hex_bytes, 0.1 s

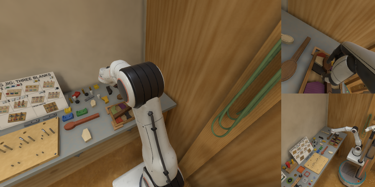R -80 594 621, 0 100 4, 94 -1 33, 24, tips 21 34 177, 22 98 178, 9 62 106, -14 57 94, -30 56 85. Base. Camera 672, 0 66 75, 100 0 0

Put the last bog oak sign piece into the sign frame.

9357578158118287BAD25800800800800800800800800800800800800800800800800800800
